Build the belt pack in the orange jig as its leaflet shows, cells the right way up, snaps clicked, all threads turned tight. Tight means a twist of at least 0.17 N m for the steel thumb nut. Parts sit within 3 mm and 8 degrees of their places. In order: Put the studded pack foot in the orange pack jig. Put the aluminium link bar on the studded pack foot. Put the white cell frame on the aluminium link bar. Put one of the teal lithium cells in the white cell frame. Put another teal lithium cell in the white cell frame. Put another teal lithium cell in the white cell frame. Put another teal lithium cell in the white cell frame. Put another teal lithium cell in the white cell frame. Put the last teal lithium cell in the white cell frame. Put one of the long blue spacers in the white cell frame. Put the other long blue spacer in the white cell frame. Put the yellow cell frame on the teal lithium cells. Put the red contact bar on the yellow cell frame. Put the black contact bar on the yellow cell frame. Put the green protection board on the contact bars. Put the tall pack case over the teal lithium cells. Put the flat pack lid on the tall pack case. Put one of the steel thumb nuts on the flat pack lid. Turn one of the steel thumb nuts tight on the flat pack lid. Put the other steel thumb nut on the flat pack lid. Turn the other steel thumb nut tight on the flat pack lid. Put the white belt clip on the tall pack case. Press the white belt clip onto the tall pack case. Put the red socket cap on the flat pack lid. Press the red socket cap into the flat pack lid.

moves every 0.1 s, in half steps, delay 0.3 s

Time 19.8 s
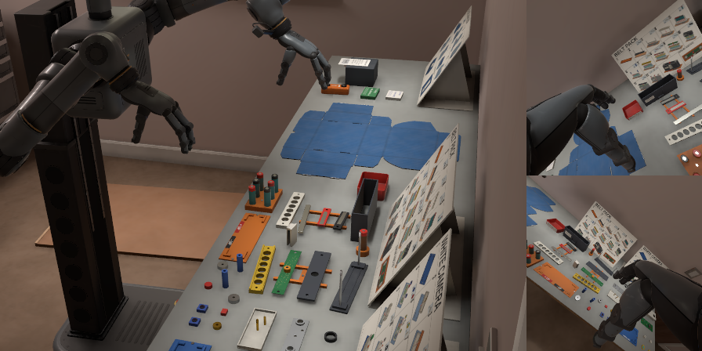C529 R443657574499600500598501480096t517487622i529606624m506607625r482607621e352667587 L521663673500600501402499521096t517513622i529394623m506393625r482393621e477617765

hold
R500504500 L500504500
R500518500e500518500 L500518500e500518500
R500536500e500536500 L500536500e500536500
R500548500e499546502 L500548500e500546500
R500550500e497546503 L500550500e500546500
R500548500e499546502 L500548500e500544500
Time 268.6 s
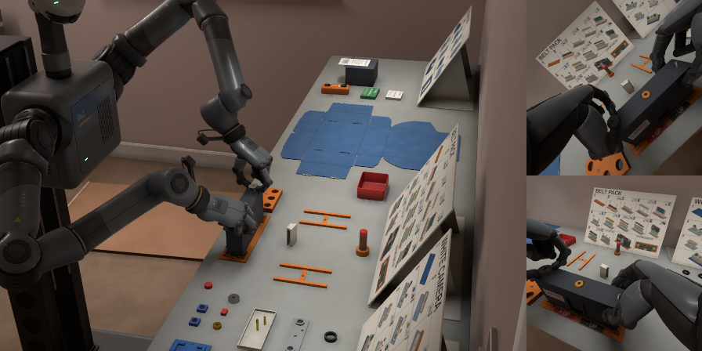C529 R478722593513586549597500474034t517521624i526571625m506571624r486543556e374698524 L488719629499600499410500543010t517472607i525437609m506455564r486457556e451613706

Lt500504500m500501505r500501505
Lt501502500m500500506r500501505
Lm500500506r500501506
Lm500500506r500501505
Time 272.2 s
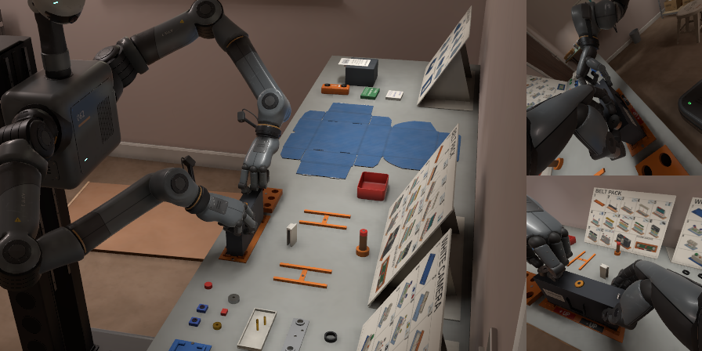C529 R478722593513586549597500474034t517521624i526571625m506571624r486543556e374698524 L488718628499600499534501594018t517478607i526430609m506456575r487460567e459630714

hold
L500500497t500497500i500505500
Lt500498500i500505500
Lt500503500i500505500
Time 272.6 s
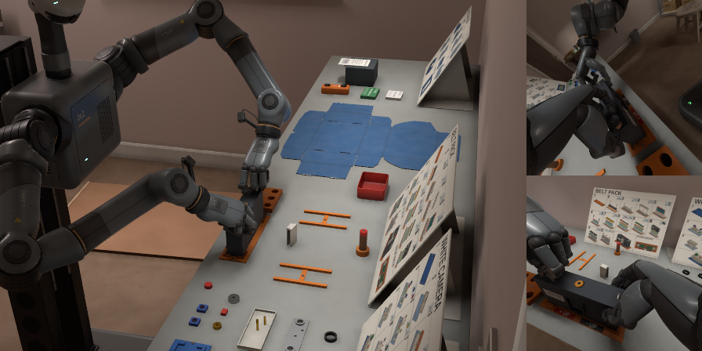C529 R478722593513586549597500474034t517521624i526571625m506571624r486543556e374698524 L488718628499600499535501594014t517475608i526434609m506456575r487460567e459630715

Lt500501500i500501500
Lt500498499i500502499m500500499r500500499
Lt501494498i500504497m500500497r500500497
Lt500497499i500502498
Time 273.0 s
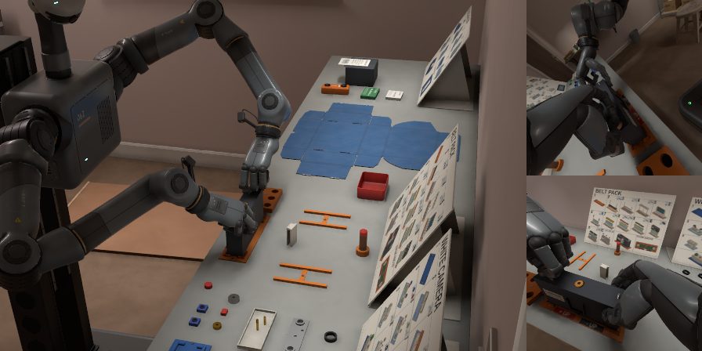C529 R478722593513586549597500474034t517521624i526571625m506571624r486543556e374698524 L488718627499600499535501594012t517475608i525438609m506456575r487460567e459630714

Lt500497499i499504499m500500497r500500497
Lm500500497r500500497
Lm500500497r500500497
Li500505498m500500497r500500497
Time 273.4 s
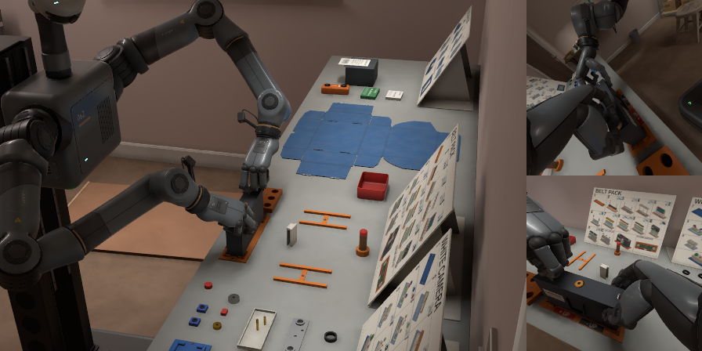C529 R478722593513586549597500474034t517521624i526571625m506571624r486543556e374698524 L488718627499600499535501594010t517473607i525438609m506456572r487460564e459630714

Lt501497499m500500497
Lm500500497r500499498
L500502500501506498500m500500497r500499498
L500502497501544498500m500500497
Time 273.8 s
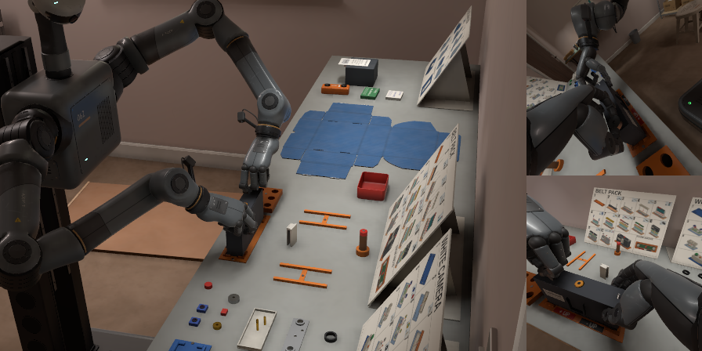C529 R478722593513586549597500474034t517521624i526571625m506571624r486543556e374698524 L488718627499600499535501594009t517473608i525438609m506456569r487460560e459630714

L498502496501584498500t500496498m500499498r500499498
L497502497500604500500e529530420
L497502497500610500500t500495498i499506497r500499499
L497502497501610498500t500494498i499507497m500500499r500499499
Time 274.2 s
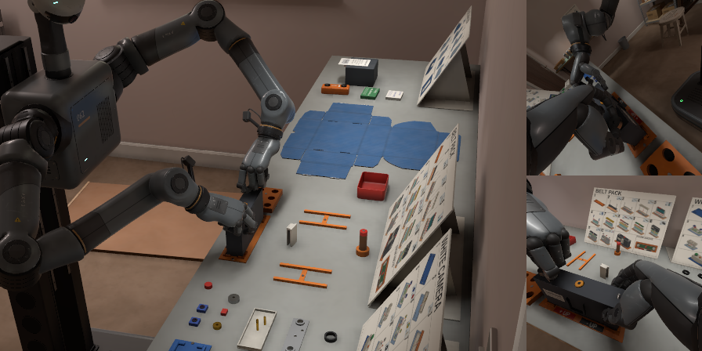C529 R478722593513586548597500474034t517521624i526571625m506571624r486543556e374698524 L488718627500600499554501584009t518473608i525438609m506456565r487459558e460631712

L496502499501610498500t500494497i499508496
L496502499501610498500
L496502499501610498500e492500418
L497502500501610498500
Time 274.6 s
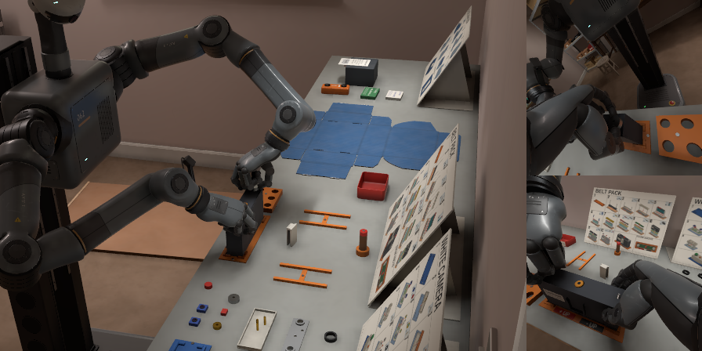C529 R478722593513586549597500474034t517521624i526571625m506571624r486543556e374698524 L487718627499600499595501530010t517473608i525438609m506455564r486458557e465638695

L497502500501610498500
L497502500500608497500
L500502500500610497500e479458469
L500502500500610497500
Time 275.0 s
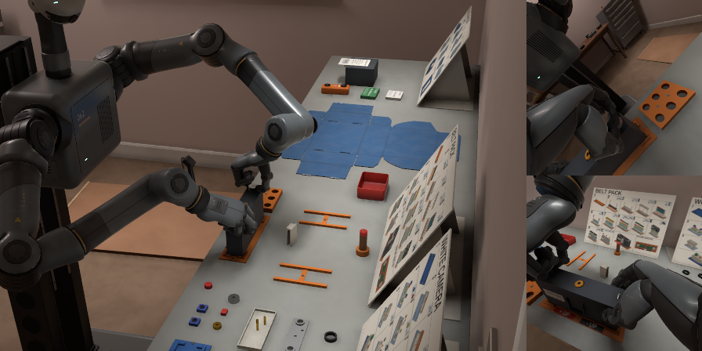C529 R478722593513586549597500474034t517521624i526571624m506571624r486543556e374697524 L486718628499600499588501452009t517472608i525438609m506455563r486457556e464639679

L500502500500610497500
L500502500500610497500
L503502500500610497500e479448519
L501502498498612499500
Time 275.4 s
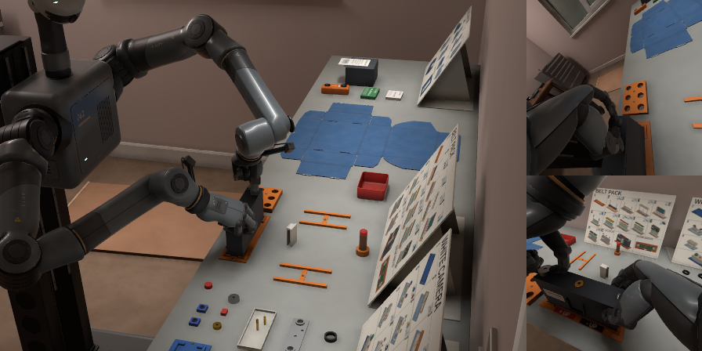C529 R478722593513586549597500474034t517521624i526571625m506571624r486543556e374697524 L486718629499600499517500401009t518472607i525438609m506455563r486457556e460631673

L501502498500612500500
L504500498500610500500
L503500497498610499500e484464564
L503500497498610499500
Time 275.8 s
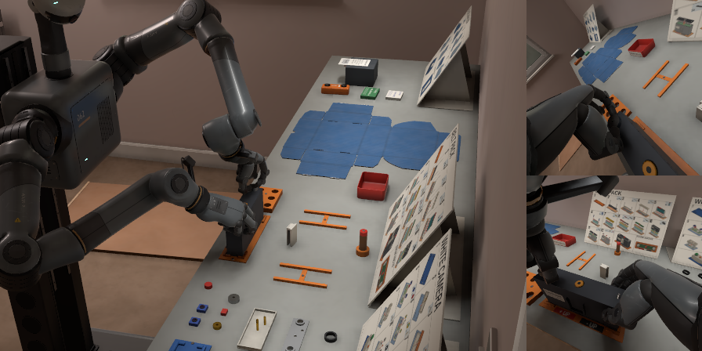C529 R478722593513586549597500474034t517521624i526571625m506571624r486543556e374698524 L487719629499600499449499414008t517471607i525438609m506455563r486457556e456621678

L503500497498610499500
L503500497498608499500e490494588
L503500497498598499500t502496499i500506498
L501498496500562497500t501499499i500502499
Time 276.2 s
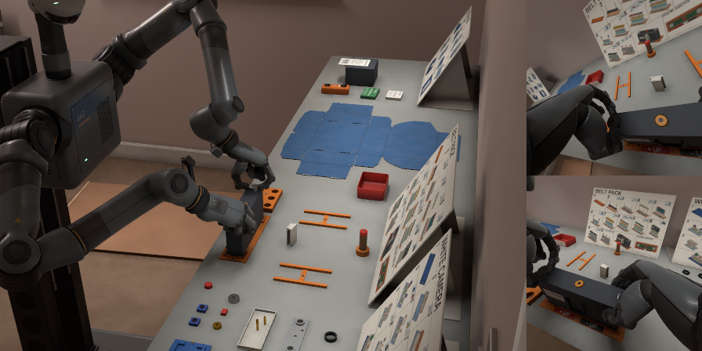C529 R478722593513586549597500474034t517521624i526571625m506571624r486543556e374698524 L488719629499600500401499487008t516471607i525438609m506455563r486457556e453614691

Lt500501500i500499500
L500500497t500501500
Lt500502500i500498500
Lt500503500i500498500
